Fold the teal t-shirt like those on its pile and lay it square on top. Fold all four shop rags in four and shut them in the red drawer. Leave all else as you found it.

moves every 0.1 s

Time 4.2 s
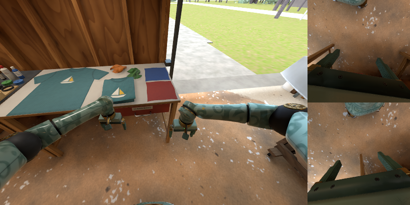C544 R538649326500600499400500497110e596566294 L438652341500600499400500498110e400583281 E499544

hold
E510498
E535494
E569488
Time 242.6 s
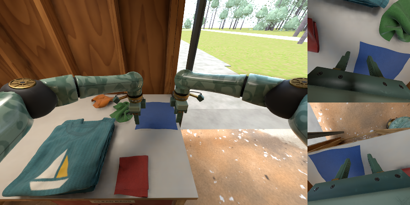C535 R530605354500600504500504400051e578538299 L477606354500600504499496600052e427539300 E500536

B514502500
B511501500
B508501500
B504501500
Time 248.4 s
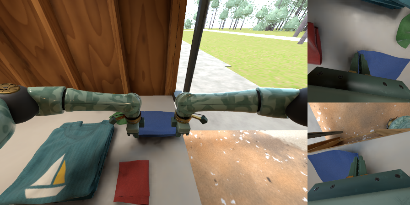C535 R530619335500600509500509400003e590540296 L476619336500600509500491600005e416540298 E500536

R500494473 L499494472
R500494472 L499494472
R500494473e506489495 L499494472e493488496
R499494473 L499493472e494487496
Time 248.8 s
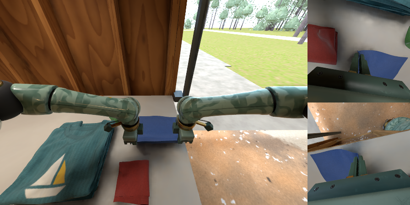C535 R530616324500600509500509400003e593537293 L476616325500600509500491600006e412536297 E500536

R499494473 L499493472
R500495473 L499494472
R500494474 L499494473
R499495474 L499495474
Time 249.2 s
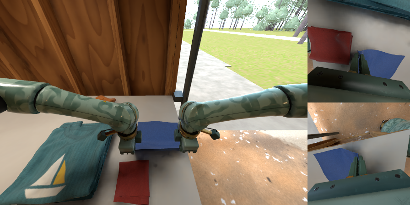C535 R530614314500600509500509400003e596533292 L475614315500600509500491600006e410532295 E500536

R499496483 L499496483
R500498494
hold
hold
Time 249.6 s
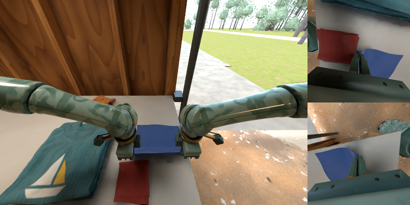C535 R529613308500600509500509400003e596532291 L475613309499600509499491600006e410531294 E500536

hold
hold
hold
R499500500
hold
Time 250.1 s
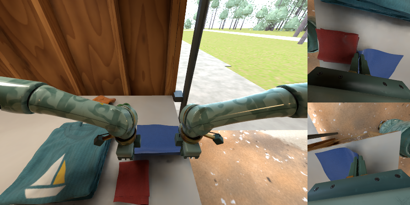C535 R529613309500600509500509400003e596532291 L475613309499600509500491600006e410531295 E500536

hold
hold
R501494506498500500500 L501494508498500499500
R501489513495500500500 L501489517495500500500
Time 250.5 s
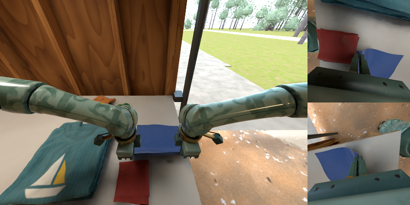C535 R529613309500600509500509400003e596532292 L475613309499600509500491600005e410531295 E500536

R501486518494500500500 L500487522494500500500
R501487518495500500500 L501487523495500500500
R501486518495500500500 L501487522495500500500
R501487518495500500500 L501487522495500500500
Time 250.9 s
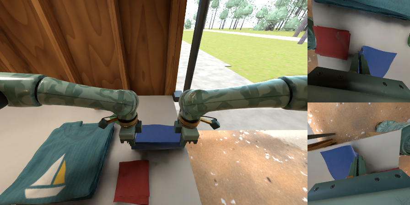C535 R530607317500600500500500400003e594530292 L476606319500600499500501600005e412530295 E500536

R501491520496500500500 L501492523496500500500
R501497522497500500500 L500497523497500501500
R501499523497500500500 L500500523497500501500
R501500523497500500500 L501500524497500500500
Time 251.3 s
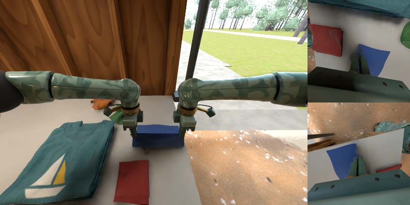C535 R530604326500600494500494400003e591531294 L476604329500600493500507600005e416532297 E500536

R501500523497500500500 L501500524497500500500
R501500523497500500500 L501500523497500500500
R501504521 L501504521
R501509519499500499500 L501509519499500500500
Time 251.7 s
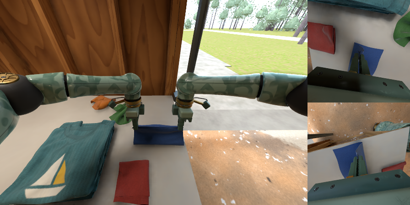C535 R530605336499599489500489401003e585534297 L476605339500599489500511599005e422536299 E500536

R501511518499500499500 L500512518499500500500
R501511517499500500500 L501512517
R501511517499500500500 L501511517499500500500
R501513517499500500500 L501512517
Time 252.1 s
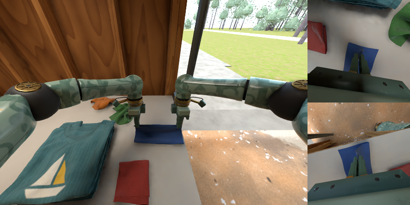C535 R531610343500599487500487401003e579539299 L477610346500599487500513599005e429541301 E500536

R501518516 L501518515
R502523514e485515504 L501523514
R502525513 L502525514
R502524512 L501524513
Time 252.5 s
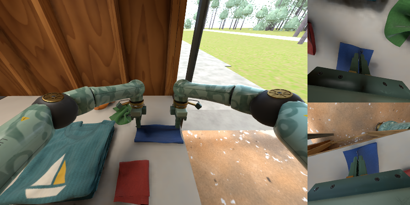C535 R531618349500599486500486401003e573546301 L477618352500599486500514599005e438550302 E500536

R501516507 L501516508500500501500
R500505503
hold
hold
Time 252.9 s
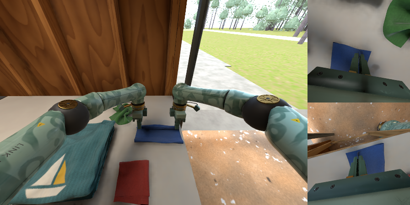C535 R532623352500599487500487401003e570550301 L477623355500599486500514599005e442554302 E500536

hold
hold
R500501497 L500501497
R500503494 L500502493
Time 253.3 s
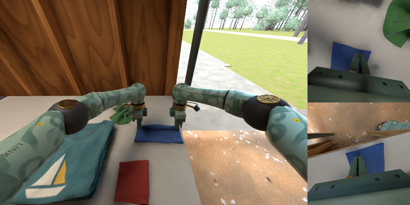C535 R531624352500599487500487401003e571550301 L477624355500599486500514599005e442554301 E500536

R500504493 L500503492
R499504494499500500500 L500502493
R499502496
L499500498
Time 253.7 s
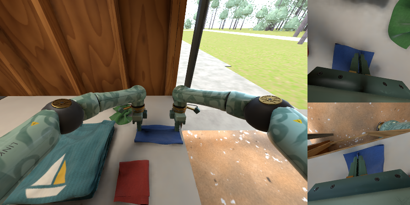C535 R531625349500599486500486401003e572550301 L478625352499599486500514599005e439553302 E500536

hold
L500500499
hold
R500499501502500500511 L500499501501500499509
R500497504504500500500 L500497504504500499500
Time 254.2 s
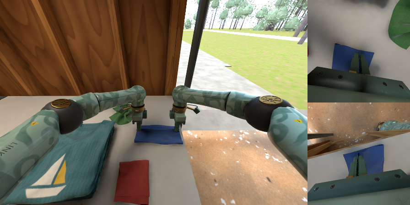C535 R531625350500599487500487401010e572550301 L477625352500599486500514599010e438553302 E500536

R500495506505500500517 L500496506506500500518e495491501
R500494507506500500500 L501495506506500500500
R500494508507500500500 L500496508507500500500
R500495510508500500500 L500496511508500500500
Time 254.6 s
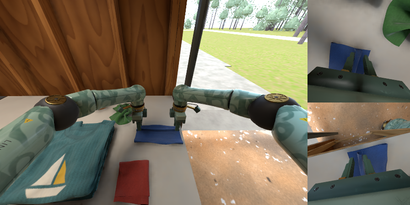C535 R531624352500600494500494400027e574548301 L478623355500600494500506600028e436550302 E500536

R500496512509500500500 L500496512509500500500
R500496513509500500500 L501496513509500500500
R500496512509500500500 L500496513509500500500
R500496512509500500500 L500496512509500500500
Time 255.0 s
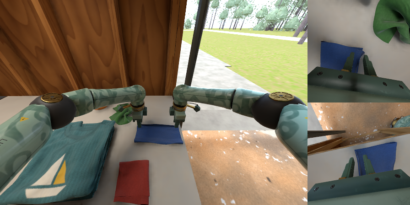C535 R531622358500600508500508400027e576547300 L477622361500600508500492600028e434549302 E500536

R501492508507500500506 L498492508507500500505
R502484501e507487498 L496484501
R502478496501500500506e508483497 L494478496501500500510
R503476493e508482497 L494476493
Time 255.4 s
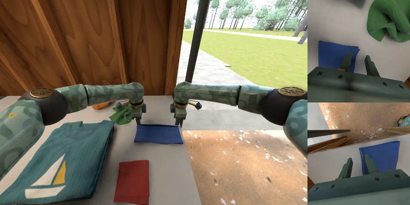C535 R532616359500599514500514401038e578543300 L476616362500599514500486599039e431544301 E500536

R505477488499500500504 L490477488499500500504
R509479479496500500500 L483479479496500500500
R511479472494500500505 L477479472494500500504
R512479469493500500500 L475479469493500500500e470479490
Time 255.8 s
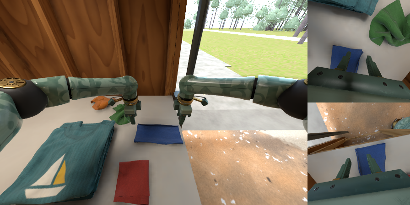C535 R535607352500599510500510401047e585536297 L470607355500599510500490599047e420537299 E500536

R512480468493500500504 L475479469493500500505
R512480469493500500500 L476479469493500500500
R510484475494500500500 L481484475494500500500
R505491487 L490492487
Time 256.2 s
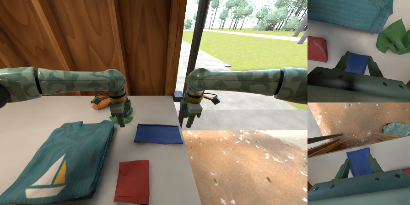C535 R540600340500600502500502400051e593530293 L461600343500600502500498600052e409530294 E500536

hold
L500500500
hold
R499501499500496500500 L495497498
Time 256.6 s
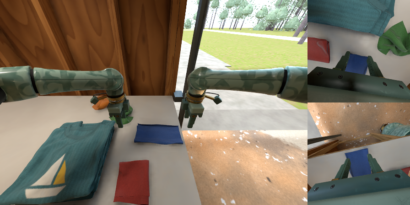C535 R540599339500600500500500400051e593530292 L460599342500600500500500600052e408530294 E500536

R498505501500488501500 L488495497
R496509503501482501500 L482493497
R496510503501480501500 L480493496
R496509502501480501500 L480492496
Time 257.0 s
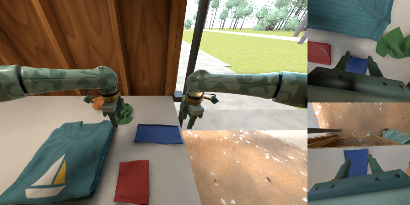C535 R539602340498600501522501402051e593534293 L454597341500600501500499600052e403529291 E500536

R497509502502481501500 L480492496
R496509502502481501500 L480492496
R496509502501481501500 L480493496
R496509502501480501500 L480493496
